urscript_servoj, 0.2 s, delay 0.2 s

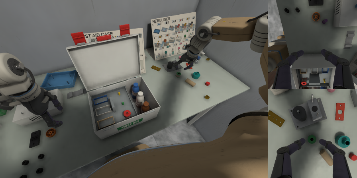R joints 101 55 -125 68 -56 5 -139, 476 -546 72, 23 -11 -97, -41 -91 1, 40, tips 0 -28 146, 0 28 147. L joints 124 19 -122 113 -60 21 2, 357 177 173, 0 0 -100, 100 0 0, 49, tips 0 33 146, 0 -32 146. Torso joints 553. Base. Camera 88 -31 565, 56 -23 -80, -38 -92 0
servoj([1.7630, 0.9553, -2.1753, 1.1877, -0.9765, 0.0862, -2.4266]) # right
rq_move(175) # right
set_thumb([0.000, -0.028, 0.146]) # right
set_index([0.000, 0.028, 0.147]) # right
servoj([2.1576, 0.3294, -2.1239, 1.9772, -1.0422, 0.3607, 0.0272]) # left
rq_move(156) # left
set_thumb([0.000, 0.033, 0.146]) # left
set_index([0.000, -0.032, 0.146]) # left
set_torso([0.553])
set_base([0.000, 0.000, 0.0000])

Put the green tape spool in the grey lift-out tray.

servoj([1.7242, 0.9509, -2.1731, 1.1833, -0.9429, 0.0765, -2.4183]) # right
rq_move(153) # right
set_thumb([0.000, -0.034, 0.146]) # right
set_index([0.000, 0.034, 0.147]) # right
set_index([0.000, -0.033, 0.146]) # left
